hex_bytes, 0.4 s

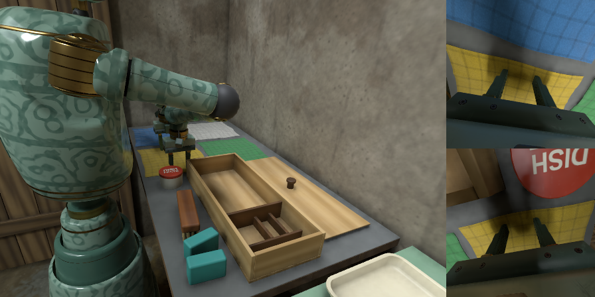R -150 449 866, 0 100 0, -92 0 -39, 50. L -231 447 1057, 1 100 0, 92 -1 40, 50. Base. Camera 1263, 1 39 92, 100 -3 0

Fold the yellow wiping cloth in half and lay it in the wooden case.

8008017E98008008008B57FF8018208008008008B5800800800
